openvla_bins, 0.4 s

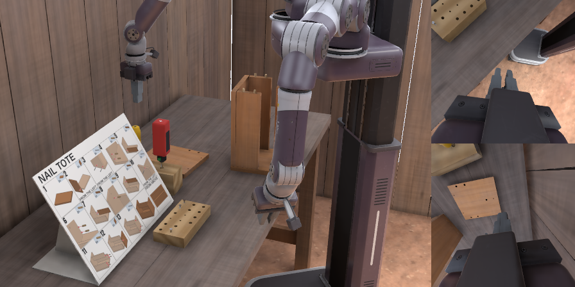R -258 -150 1962, -1 91 42, -89 -20 41, 0. L 125 184 1473, -14 56 81, 97 -9 22, 13. Base. Camera 1663, 0 -91 -42

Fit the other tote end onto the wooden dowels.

128 156 141 128 128 128 1 128 156 141 128 128 128 34 128 128 128
